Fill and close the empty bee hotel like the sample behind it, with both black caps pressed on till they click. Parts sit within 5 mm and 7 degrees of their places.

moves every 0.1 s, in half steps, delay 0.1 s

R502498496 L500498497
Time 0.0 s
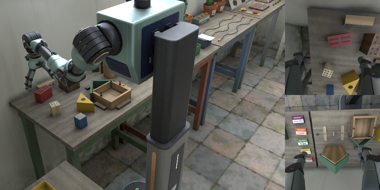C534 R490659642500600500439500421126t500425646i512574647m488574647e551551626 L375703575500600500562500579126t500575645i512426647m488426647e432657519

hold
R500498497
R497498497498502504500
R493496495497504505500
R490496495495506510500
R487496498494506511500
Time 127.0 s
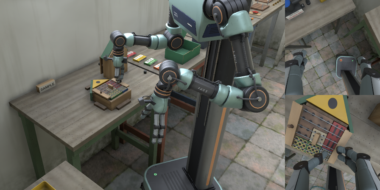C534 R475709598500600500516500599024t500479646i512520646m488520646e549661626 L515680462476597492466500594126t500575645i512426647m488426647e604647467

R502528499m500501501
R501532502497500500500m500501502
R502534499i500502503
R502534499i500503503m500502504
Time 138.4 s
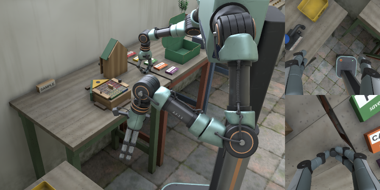C534 R512732664500600500593500537012t500485646i512515647m488514647e576641630 L494680443475597501506500600126t500575645i512426647m488426647e579647412

Rt500519490i500485493m500485493
R502494499t500517492i500487494m500487494
R502476499i500486495
R501452502t500518492i500486494m500486494
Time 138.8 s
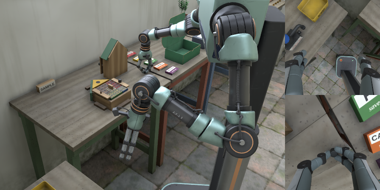C534 R512731664500600500593500536007t500488644i512513646m488511646e576640630 L494680443475597501506500600126t500575645i512426647m488426647e579647412

R501422502t500518491i500485494
R502398499500496500500
R496396490500492500500
R487404476500490500500
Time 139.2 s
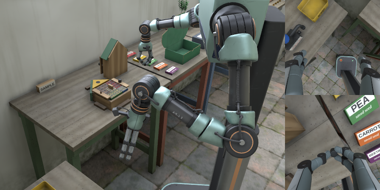C534 R512715664500600501592500538007t500488644i512513646m488511646e582633637 L494680443475597501506500600126t500575645i512426647m488426647e579647412

R468430448500488500500t500517492
R450450421498486501500
R436470402498484501500
R432484395499482498500
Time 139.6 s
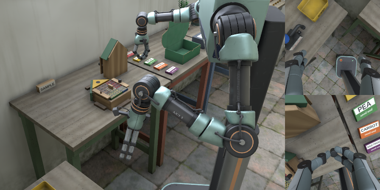C534 R504701652499600501588500547007t500488644i512513646m488511646e583628641 L494680443475597501506500600126t500575645i512426647m488426647e579647412

R432494392499480498500
R432498392500482500500
R434498393501482502500
R432498395500482500500
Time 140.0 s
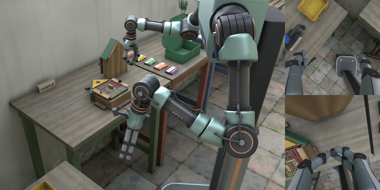C534 R489701630500600500582500558007t500488644i512513646m488511646e570644624 L494680443475597501506500600126t500575645i512426647m488426647e579647412

R432498392500482500500t500516492i500486494m500487494
R434498393500482500500
R432498395500482500500
R433498396501482502500
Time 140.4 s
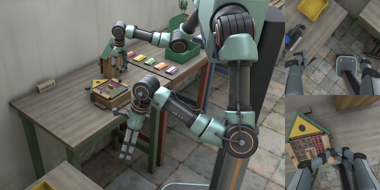C534 R474700607500600500573500568007t500488644i512513646m488511646e555653602 L494680443475597501506500600126t500575645i512426647m488426647e579647412

R431500393501484502500
R432502395500486500500
R439508402498488501500
R445516413498492501500
